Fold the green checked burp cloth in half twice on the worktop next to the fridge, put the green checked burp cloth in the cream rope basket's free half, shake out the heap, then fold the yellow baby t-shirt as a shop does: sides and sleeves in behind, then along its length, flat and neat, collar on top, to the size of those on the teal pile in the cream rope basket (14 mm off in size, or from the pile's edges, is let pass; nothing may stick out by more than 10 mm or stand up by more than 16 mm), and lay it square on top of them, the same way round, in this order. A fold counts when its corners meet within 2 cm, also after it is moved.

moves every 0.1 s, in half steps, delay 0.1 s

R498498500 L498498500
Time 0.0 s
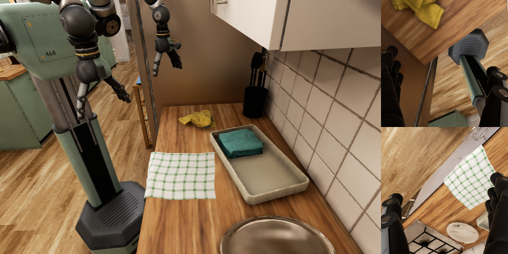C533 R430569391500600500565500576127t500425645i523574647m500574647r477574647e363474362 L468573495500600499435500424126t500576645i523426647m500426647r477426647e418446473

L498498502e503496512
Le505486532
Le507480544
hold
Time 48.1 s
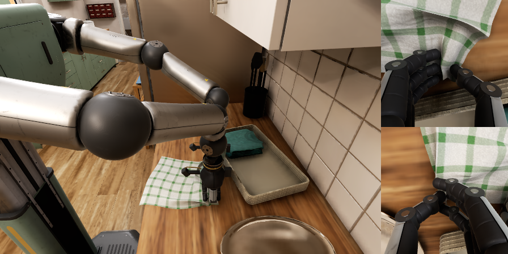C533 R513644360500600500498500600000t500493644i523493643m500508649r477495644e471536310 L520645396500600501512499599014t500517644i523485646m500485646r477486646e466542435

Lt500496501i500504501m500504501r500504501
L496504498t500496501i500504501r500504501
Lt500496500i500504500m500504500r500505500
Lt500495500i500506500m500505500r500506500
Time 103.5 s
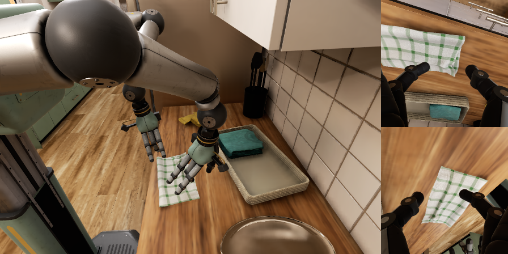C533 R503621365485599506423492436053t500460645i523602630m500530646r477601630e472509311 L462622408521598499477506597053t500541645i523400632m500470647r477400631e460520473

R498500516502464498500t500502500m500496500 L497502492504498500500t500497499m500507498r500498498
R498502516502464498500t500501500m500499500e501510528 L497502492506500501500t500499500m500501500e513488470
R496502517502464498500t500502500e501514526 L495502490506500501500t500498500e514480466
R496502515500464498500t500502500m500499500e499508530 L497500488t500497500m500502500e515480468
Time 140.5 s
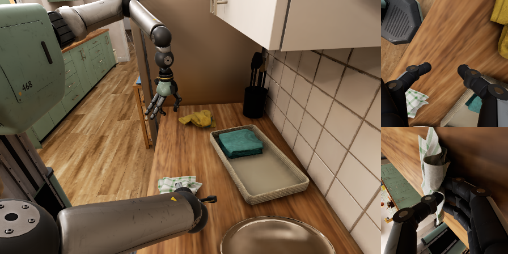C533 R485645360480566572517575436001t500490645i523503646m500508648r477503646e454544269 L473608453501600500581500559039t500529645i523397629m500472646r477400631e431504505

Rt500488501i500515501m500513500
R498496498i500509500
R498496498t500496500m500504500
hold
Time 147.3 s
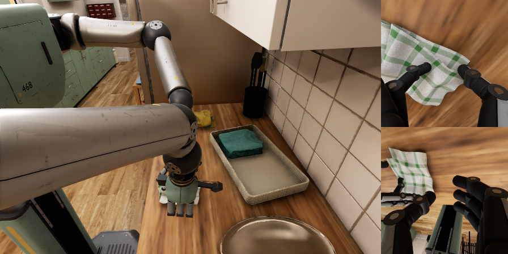C533 R490620338493596526493525403027t500477645i523521646m500521647r477521647e456516266 L492642385500600500587500549039t500529645i523397629m500472646r477400631e468527441

L498512500
L498510500
L496506502
L496502502
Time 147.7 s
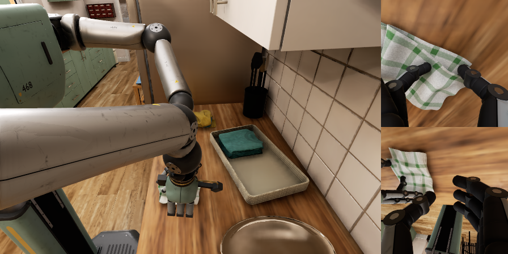C533 R490620338493596526493525403027t500477645i523521646m500521647r477521647e456516266 L492644385500600500587500549039t500529645i523397629m500472646r477400631e468529441

L496502502
L498504502
hold
L498502502
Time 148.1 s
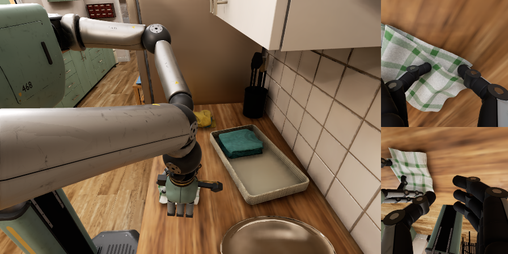C533 R490620338493596526493525403027t500477645i523521646m500521647r477521647e456516266 L492645385500600500587500549039t500529645i523397629m500472646r477400631e468530440

hold
L496502502500502500500t500502500m500497501
L494502503500504500500
L494502503500506500500t500504500m500495501
L492502503500506500500t500504500m500494501
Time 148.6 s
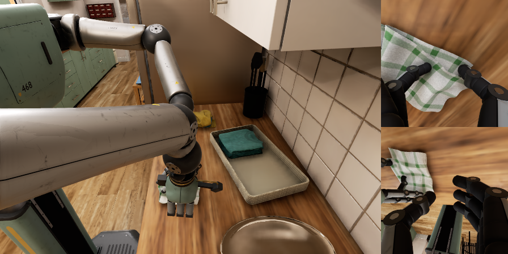C533 R490620338493596526493525403027t500477645i523521646m500521647r477521647e456516266 L492645385500600500588500548040t500530645i523397629m500473646r477400631e468530440

L492502503500506500500t500504500m500493501
L492500503500506500500t500505500m500491501
L490502503500506500500m500491501
L492502503500506498500t500506500m500491501
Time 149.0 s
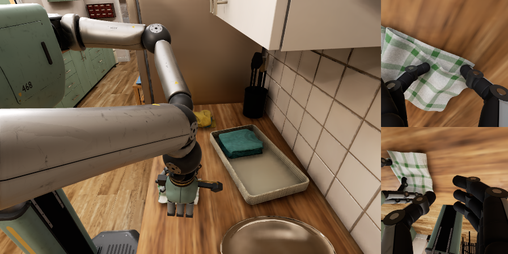C533 R490620338493596526493525403027t500477645i523521646m500521647r477521647e456516266 L491645385499600500590501544047t500534645i523397629m500469646r477400631e468530441

L492502503500506498500t500506500m500491501
L492502503500506500500t500506500m500490501
L490502503500506500500t500506500m500489501
L490502503500506500500t500503500m500490501
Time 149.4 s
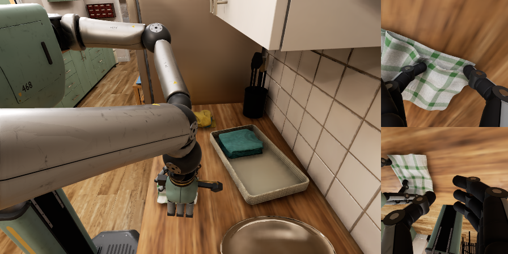C533 R490620338493596526493525403027t500477645i523521646m500521647r477521647e456516266 L490645385500600500592500540057t500539645i523397629m500464646r477400631e468529441

L490502503500506500500m500490500
L492502503502506500500
L492502503502506498500t500499500m500496500r500498498
L494502503t500494500i500502501m500510500r500499499
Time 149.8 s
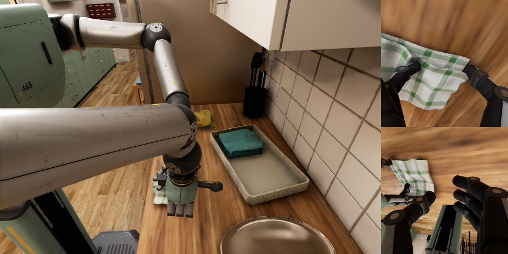C533 R490620338493596526493525403027t500477645i523521646m500521647r477521647e456516266 L489645385499600500593501536068t500542645i523397629m500455646r477400631e468529441

Lt500489499i500505504m500519498r500502502
L498502504500500500500t500486498i500506505m500524497r500505504
Li500506505r500507505
Lt500491499i500506505m500510499r500507505
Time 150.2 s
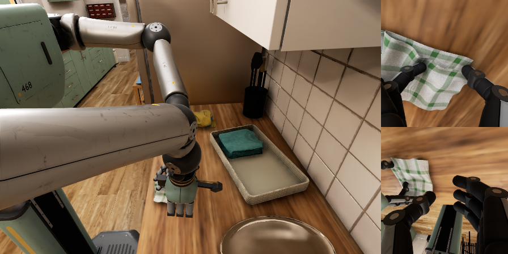C533 R490620338493596526493525403027t500477645i523521646m500521647r477521647e456516266 L488645385499600500594500534047t500534644i523401632m500469645r477402634e468529441

Lt500494500i500506505m500503501r500507505
L496500500i500507505m500500502r500507504
Lt500498501i500504503m500499502r500503502
L498498502i500499499m500498501r500499499
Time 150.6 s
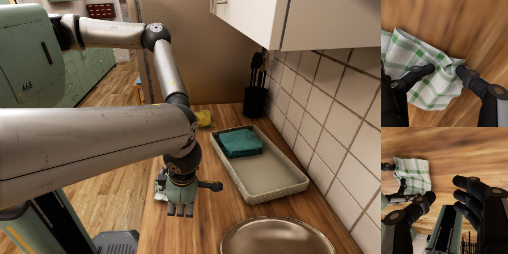C533 R490620338493596526493525403027t500477645i523521646m500521647r477521647e456516266 L489646385500600500594500534030t500526643i523408638m500478645r477411640e468529441

L498496502
L498492502i500495496m500498501r500495496
L496486502i500497497m500498501r500494496
L496478504t500502501i500491493m500497501r500488491
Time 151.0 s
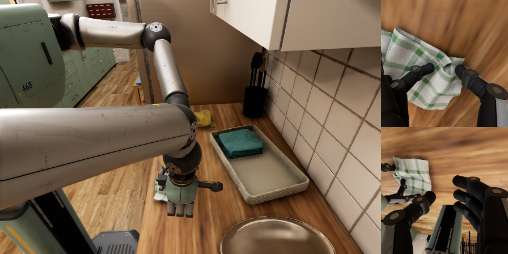C533 R490620338493596526493525403027t500477645i523521646m500521647r477521647e456516266 L489645386500600500594500534031t500525644i523407637m500477645r477410639e468529441

L496474504t500506501i500491493m500495501
L498474504t500509501m500492501r500493494
L498480504t500512500m500489500
L498486502t500512500m500488500
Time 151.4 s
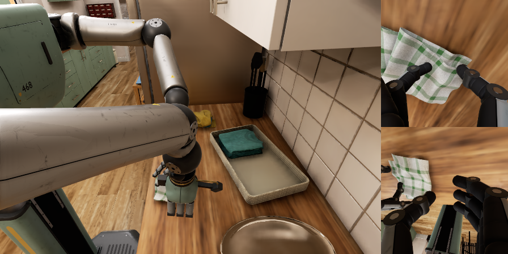C533 R490620338493596526493525403027t500477645i523521646m500521647r477521647e456516266 L488640386500600500594500534039t500529645i523398630m500472647r477399631e468525443

L498492502
Lm500495500
Lt500503500
hold
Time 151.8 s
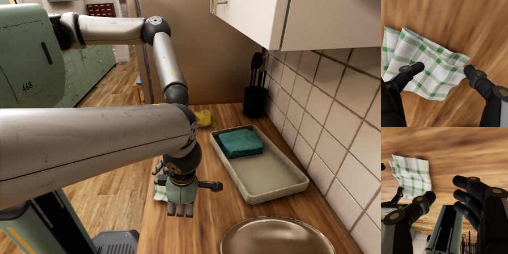C533 R490620338493596526493525403027t500477645i523521646m500521647r477521647e456516266 L488638386500600500594500534061t500540645i523397629m500461647r477398629e468524443

hold
L498498500e498514504
Le496534515
Le494550517
Le492552517
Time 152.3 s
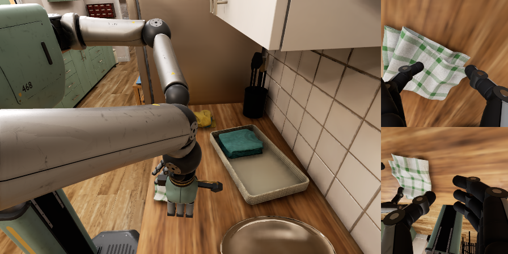C533 R490620338493596526493525403027t500477645i523521646m500521647r477521647e456516266 L488638386500600500594500534063t500541645i523397629m500461647r477398629e468527445

Le490552515
L498498500e489550511
Re505488510 Le491536507
Re507474513
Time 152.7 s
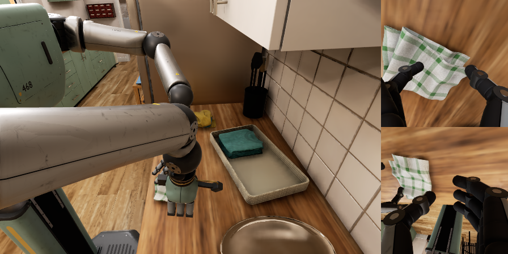C533 R490620338493596526493525403027t500477645i523521646m500521647r477521647e456516266 L488638386499600500594500534063t500541645i523397629m500461647r477398629e465538449

Re510464521
Re511464525
R496498504t500501500i500499500m500498500r500498500e508464521 Lt500498500m500502500
R494498505t500505500i500495500m500495500r500495500e505488511 L498496504500502500500t500495500m500505500e502492498
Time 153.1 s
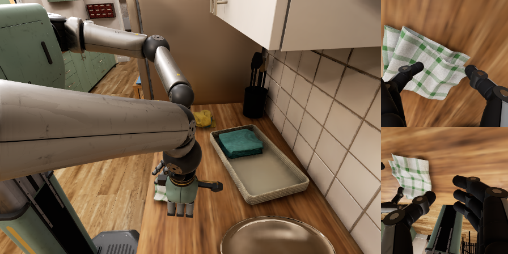C533 R490620338493596526493525403027t500477645i523521646m500521647r477521647e457508269 L488638386500600500594500534063t500541645i523397629m500461647r477398629e465540449

R493498509500502500500m500495500r500495500e502506502 L499494506500506500500t500491500m500509500e504482496
R489500513502502498500i500495500m500496500r500496500 L501492508500510502500t500493500m500507500e506478495
R486500518502502498500t500503499i500499499m500498499r500498499 L501488510502514504500i500501500m500506499r500501501e505478493
R484498524502502498500t500501500i500499500m500498500r500499500 L503486514503518506500t500499500i500500499m500501500r500499500e505480491
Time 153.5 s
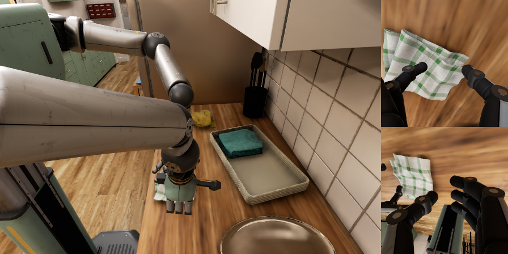C533 R489620340494596526492526404018t500481645i523517646m500517647r477516647e458507270 L489638387499600501595501530050t500535645i523397629m500467647r477398629e466537449

R481500530504504498500t500502500i500499500r500498500 L506486517503522506500t500497500i500500499m500503500e505480491
R481502532504504498500t500506498i500497499m500496499r500496499 L506486517503522506500t500497499i500499499m500504499r500501500e507474487
R482502534504504498500t500500501i500499500m500499500r500500501 L506484517505524508500t500492498i500501501m500512497r500503503e506464481
R484502534504504496500m500501500r500501500 L506486515505526508500t500498500i500499500m500502500r500499499e504472481
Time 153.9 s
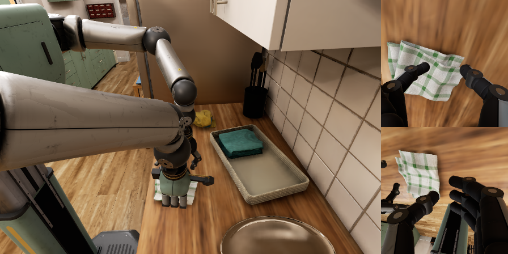C533 R486621346496596528490528404014t500484644i523515646m500515647r477514646e458509270 L490635390495600503599504516044t500532645i523398629m500471646r477398630e467532448

R483504532506504495500t500498501i500501501 L505488513503526508500t500497500i500500501m500504500r500498498
R483504532 L503490514503524508500t500501501i500499500m500496502r500497497
R487504532504502498500 L503492512503526506500m500497501r500497497
R487506532504504498500 L503494512505526506500
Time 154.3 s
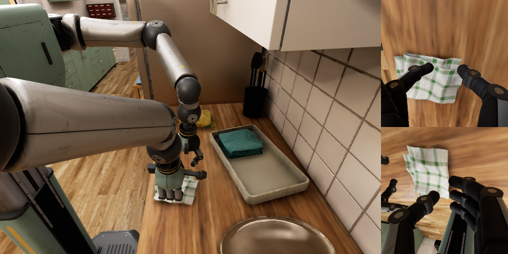C533 R483622353499595531489531406015t500483645i523515647m500515647r477515647e460511272 L492632393490599508599510497036t500529644i523397629m500475646r477400632e468527445

R487506532506504495500 L503494512505524508500
R487506532506504495500 L503494508505524508500
R489508529504504498500 L501496506503526506500
R491508529504504498500 L501496506503526506500
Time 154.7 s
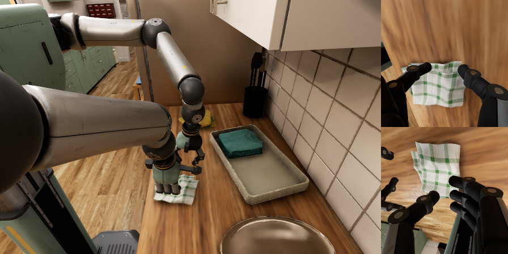C533 R481623359502594535487535407015t500483645i523515647m500515647r477515646e461514274 L493631395487598513596516478039t500530645i523399630m500473647r477401632e468525440

R493508531504504496500 L501496506505526506500
R491510531504504496500 L499496506505524508500
R491510531506504497500 L498498502503524508500
R493512529506504497500 L500500502503524508500
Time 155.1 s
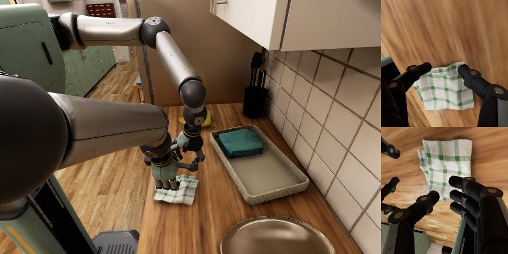C533 R480626366506593537485537408015t500483645i523515647m500515647r477515646e463517277 L493631396485597518589521461039t500530645i523399630m500473647r477401632e468524435

R495512529504504498500 L498502500503524510500
R495512529504504496500e510512521 L498502500503524512500
R495512529 L498506498502524514500
R499516528502502498500 L498508498502524514500
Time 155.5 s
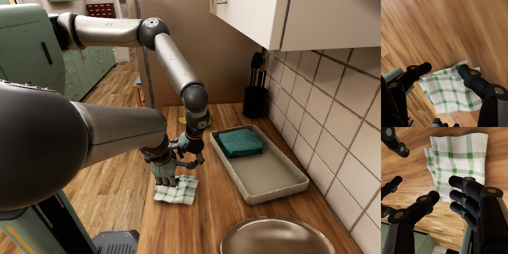C533 R479628372508591540483541410015t500483645i523515647m500515647r477515646e465520281 L493631396482595524579529446039t500530645i523399630m500473647r477401632e468524428

R499518528 L498510498503524512500
R501524528 L498512498503524512500
R503528526 L498514496503522514500
R503532524 L498516496503522514500
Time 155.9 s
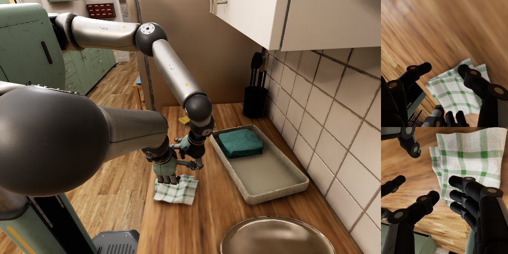C533 R479633378510591541483542411015t500483645i523515647m500515647r477515646e467524286 L493634395477593529565537433039t500530645i523399630m500473647r477401632e467527419

R504530522 L497514494501522510500
R504526520 L497512494501518508500
R504520516 L498508496501512506500e484536462
R499514512e506502517 L496504498500508504500
